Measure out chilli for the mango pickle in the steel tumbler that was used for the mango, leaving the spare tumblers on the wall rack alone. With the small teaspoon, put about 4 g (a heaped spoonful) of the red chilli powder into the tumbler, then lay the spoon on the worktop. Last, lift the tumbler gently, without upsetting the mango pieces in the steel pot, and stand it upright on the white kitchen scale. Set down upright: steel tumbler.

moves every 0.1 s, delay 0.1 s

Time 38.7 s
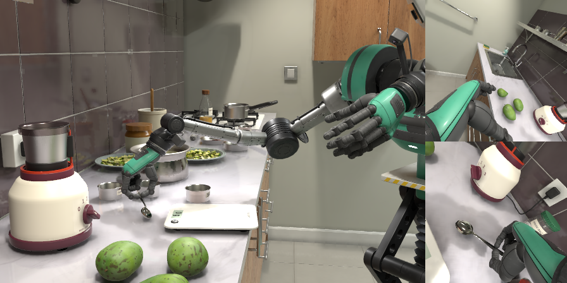C511 R451597556501600500409501458000t518536607i519553607m506543570r490541562l478540556e549564597 L555535467413543525521485597096t515512623i521394624m504394625r487393622l472396602e647562430

hold
R500506500
R500512500
R500516500
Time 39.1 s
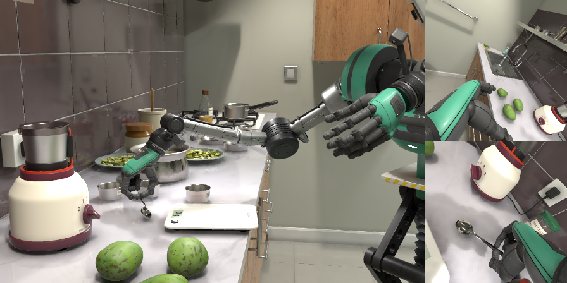C511 R451598556501600500409501458000t518536607i519553607m506543570r490541562l478540556e549564597 L555535467413543525521485597096t515512623i521394624m504394625r487393622l472396602e647562430

R500514500
R501509500
R501504500
hold
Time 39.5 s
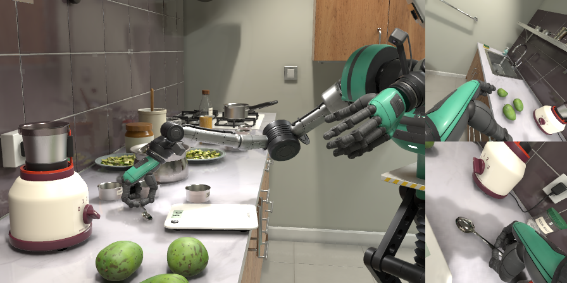C511 R451603556501600500409501459000t518536607i519553607m506543570r490541562l478540556e550566596 L555535467413543525521485597096t515512623i521394624m504394625r487393622l472396602e647562430

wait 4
Rt500504497
hold
Rl501500501
Rm500500501r500500501
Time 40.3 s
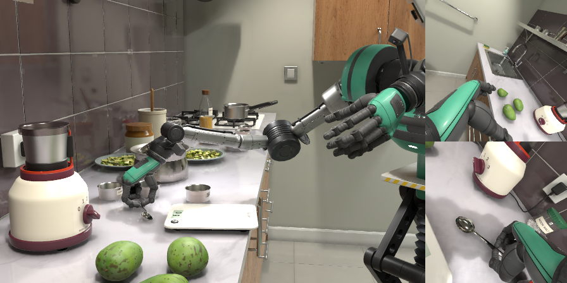C511 R451603556501600500409501459000t518536606i519553607m506543570r490541562l478540556e550566596 L555535467413543525521485597096t515512623i521394624m504394625r487393622l472396602e647562430

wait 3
R500499500
R500498500
hold
hold
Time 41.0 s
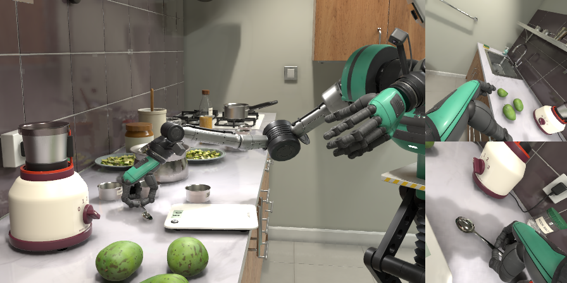C511 R451603556501600500409501459000t518536606i519553607m506543570r490541563l479540557e550566596 L555535467413543525521485597096t515512623i521394624m504394625r487393622l472396602e647562430

Rr500500499
hold
Rl500500499
Ri501496501
hold
Ri501496500
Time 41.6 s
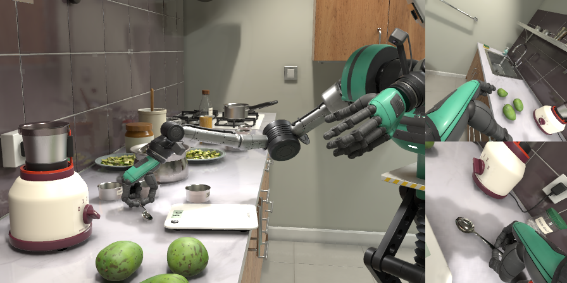C511 R451603556501600500409501459000t518536606i519553609m506543570r490541562l479540556e550566596 L555535467413543525521485597096t515512623i521394624m504394625r487393622l472396602e647562430

Rm500500499
hold
hold
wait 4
Rt500505498i501495496m500500504r500499503l500499503
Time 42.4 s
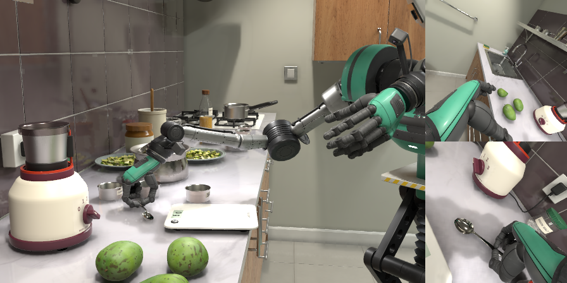C511 R451603556501600500409501459000t518535607i520552609m506543570r490541562l479540556e550566596 L555535467413543525521485597096t515512623i521394624m504394625r487393622l472396602e647562430

Rm500500502r500499502l500499502
Ri500495497m500500501r500500501l500500501
Rt500506497m500500498r500501499l500501499
hold
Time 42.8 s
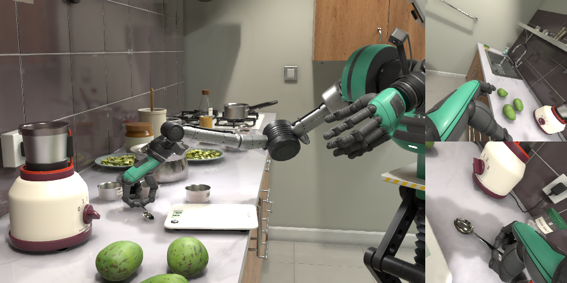C511 R451603556501600500409501459000t518535607i520551608m506543572r490540564l478539558e550566596 L555535467413543525521485597096t515512623i521394624m504394625r487393622l472396602e647562430

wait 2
R500498500
R500497500
R500494500
R500491501
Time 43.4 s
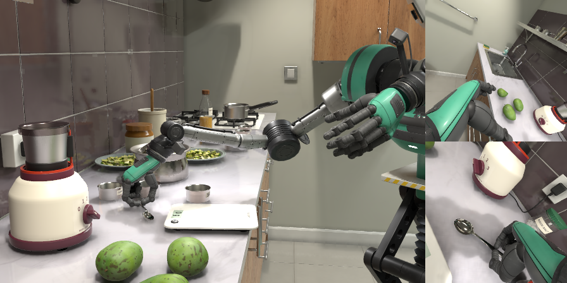C511 R451602556501600500409501459000t518535607i519551608m506543570r490541563l478540557e550565596 L555535467413543525521485597096t515512623i521394624m504394625r487393622l472396602e647562430

R500483500
R500477500
R500477500i501497499r500500499l501500499
R500481500
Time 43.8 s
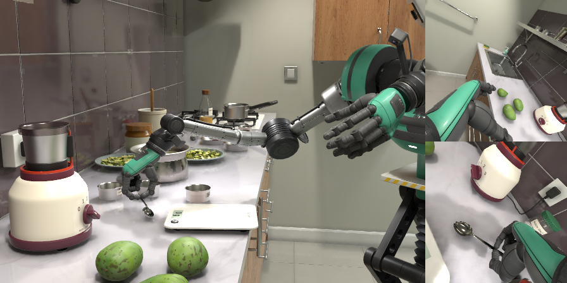C511 R451597556501600500409501458000t517535607i519551608m506543570r490541563l478540557e549564597 L555535467413543525521485597096t515512623i521394624m504394625r487393622l472396602e647562430

R500489500
R500495500t501507496
hold
hold
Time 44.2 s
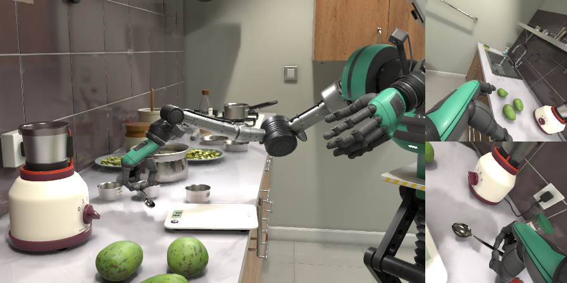C511 R451591556501600500409501458000t517535607i520551608m506543570r490541562l479540556e548563597 L555535467413543525521485597096t515512623i521394624m504394625r487393622l472396602e647562430

R500493501503500501500
R500486503506500502500
R499478506510500502500
R500474509513499502500
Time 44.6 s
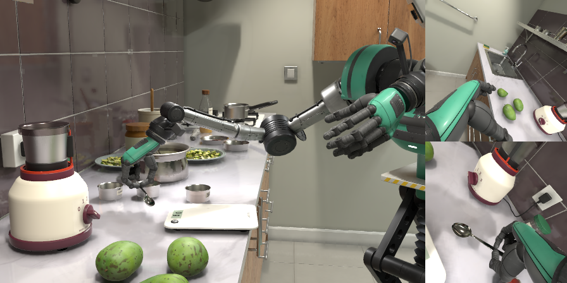C511 R451589557499600504409501458000t517535607i520552608m506543570r490541562l479540556e547562598 L555535467413543525521485597096t515512623i521394624m504394625r487393622l472396602e647562430

R499472513516499504500
R499473517518499504500
R498477522519500504500
R497481526519500505500
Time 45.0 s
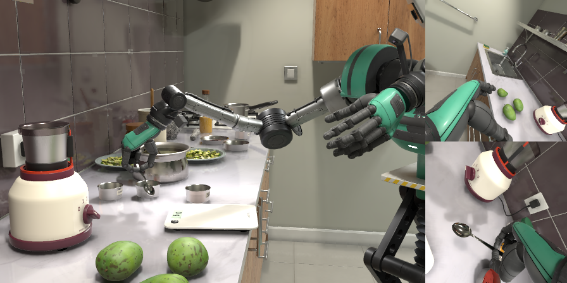C511 R450579562494597525409505458000t517535607i520552608m506543570r490541562l479540556e545557599 L555535467413543525521485597096t515512623i521394624m504394625r487393622l472396602e647562430

R497484528518500505500
R497485529518500505500
R498486528518500505500
R498488528518500506500
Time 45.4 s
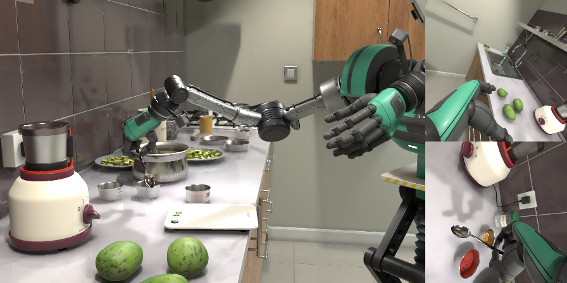C511 R449571575487585551409510461000t518536606i520552609m506543570r490541562l479540556e544551604 L555535467413543525521485597096t515512623i521394624m504394625r487393622l472396602e647562430

R497489528518501507500i500495497m500500499r500500499l500500499
R497490527518501507500t501506497i500494496m500501498
R498491524517501507500
R499492521517501507500t501505498i501495497r500500499
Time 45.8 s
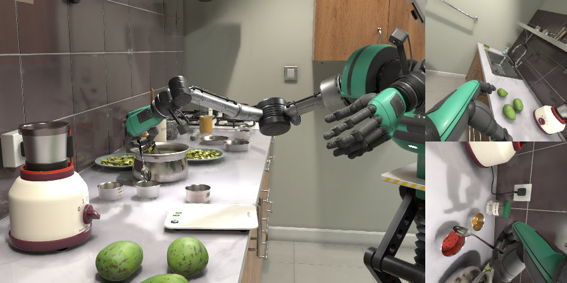C511 R447567586481571568407510464000t518537606i519553609m506544569r490541561l479540556e545550608 L555535467413543525521485597096t515512623i521394624m504394625r487393622l472396602e647562430

R499494517516501507500
R499496513515501507500
R499497509512501505500
R499498506509500504500
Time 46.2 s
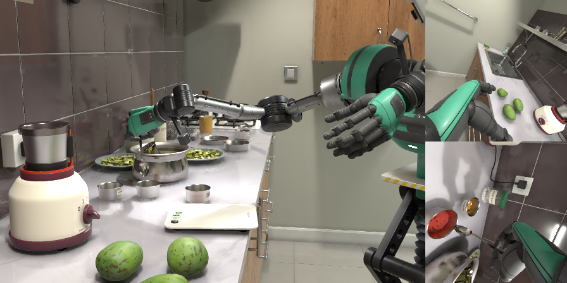C511 R446563594476552582406509467000t518537606i519553610m506544568r490541561l479540555e547548612 L555535467413543525521485597096t515512623i521394624m504394625r487393622l472396602e647562430

R500499504505500502500t501504498m500499501r500500501l500500501
hold
hold
hold
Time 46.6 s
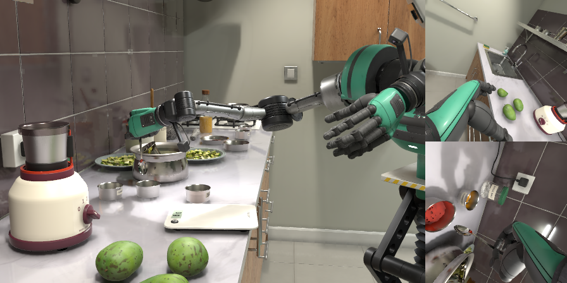C511 R446563596475544586406508468000t518537606i519553610m507543569r490541562l478540556e547548613 L555535467413543525521485597096t515512623i521394624m504394625r487393622l472396602e647562430

R499500497500497499500
R499500494500494497500
R498501491501490494500
R497501488501486493500
R496501486501483492500
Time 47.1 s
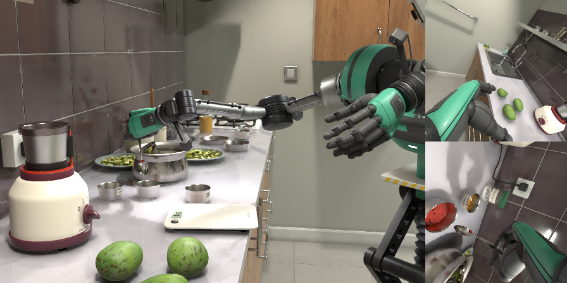C511 R445563593469544584410514459000t518537606i519553610m507543569r490541562l478540556e548547614 L555535467413543525521485597096t515512623i521394624m504394625r487393622l472396602e647562430

R496501485501482491500
R496502486502482490500
R496503486502482490500
R496504487501482490500
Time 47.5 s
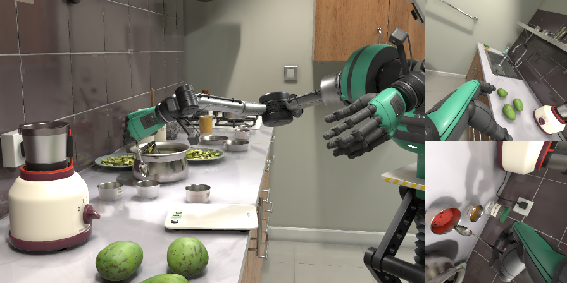C511 R443564587456547577423523441000t518537606i519553610m507543569r490541562l478540556e548545616 L555535467413543525521485597096t515512623i521394624m504394625r487393622l472396602e647562430

R496505489501482490500
R496506491501481490500
R496507492501481490500
R496508493501481491500
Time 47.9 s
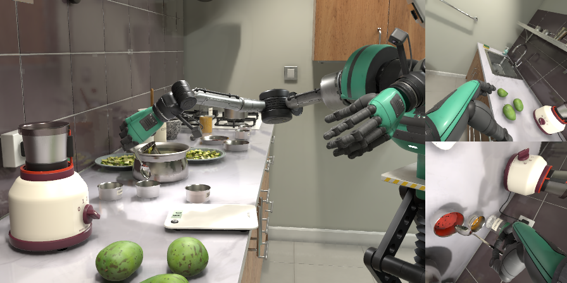C511 R441566582444552565444534425000t518537606i519553610m507543569r490541562l478540556e548543616 L555535467413543525521485597096t515512623i521394624m504394625r487393622l472396602e647562430

R496509493501482491500
R496509493502482490500
R497509492502481490500
R499509492502481490500
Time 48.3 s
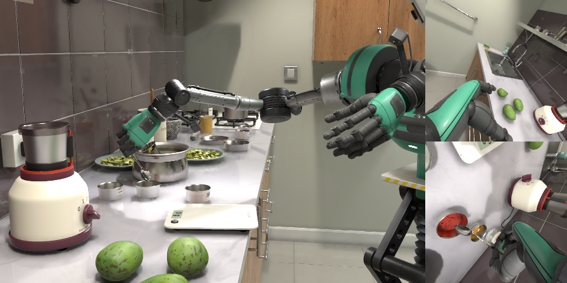C511 R439570578436558551470542414000t518537606i519553610m507543569r490541562l478540556e547542615 L555535467413543525521485597096t515512623i521394624m504394625r487393622l472396602e647562430

R500510493501482490500t500503499i501494496
R502510493501482490500
R503511493502481490500
R503511492502481490500
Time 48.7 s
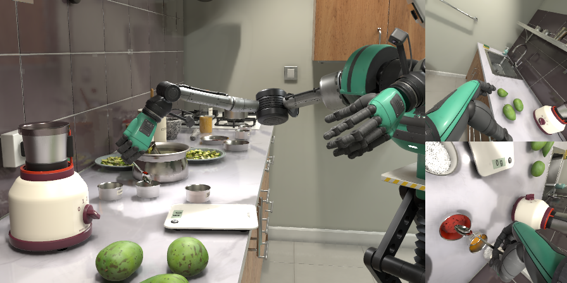C511 R439574575433566535498546411000t518537606i519552609m507543569r490541562l478540556e544543611 L555535467413543525521485597096t515512623i521394624m504394625r487393622l472396602e647562430

R503511492502482490500
R503510492502483491500
R503510493502485492500
R502508495501488493500
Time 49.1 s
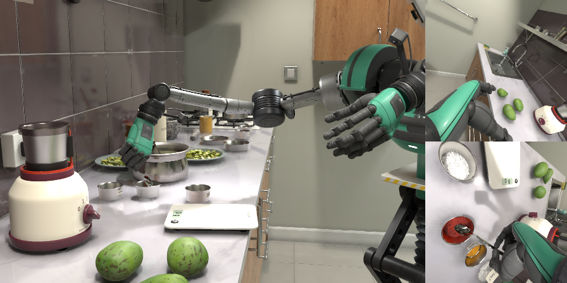C511 R440579571435573520527547416000t518537606i519552609m507543569r490541562l478540556e540543604 L555535467413543525521485597096t515512623i521394624m504394625r487393622l472396602e647562430

R502505496501491495500
hold
hold
R500500501500500499500
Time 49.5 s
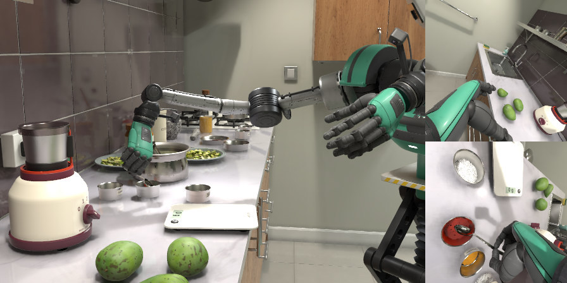C511 R441582569438577513541546421000t518536606i519552609m507543569r490541562l478540556e538542598 L555535467413543525521485597096t515512623i521394624m504394625r487393622l472396602e647562430

hold
R500500500500500500500
R500501500501500500500
R500504501502499499500
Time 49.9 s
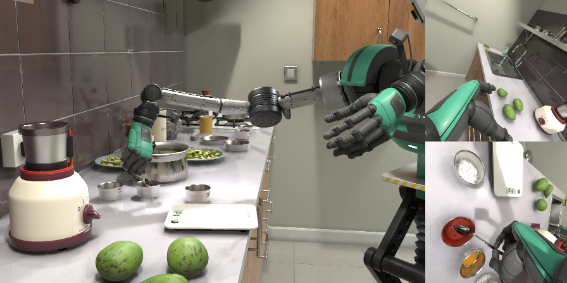C511 R441582569438578512541545421000t518536606i519552609m507543569r490541562l478540556e538541598 L555535467413543525521485597096t515512623i521394624m504394625r487393622l472396602e647562430

R500508500503498498500
R500511500505497497500
R500513500506497496500
R500513500508498494500
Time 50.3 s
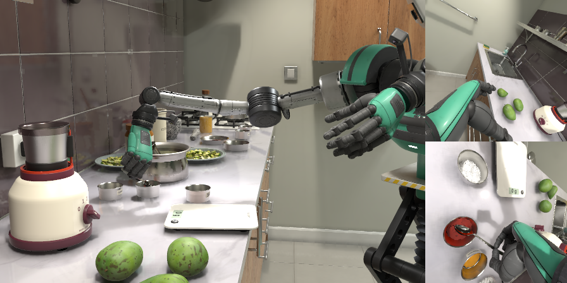C511 R441585569440579514544548424000t518536606i519552609m507543569r490541562l478540556e537541595 L555535467413543525521485597096t515512623i521394624m504394625r487393622l472396602e647562430

R500512500508499494500
R500508499508500495500t500503499i501494495
R501505500506500496500
hold
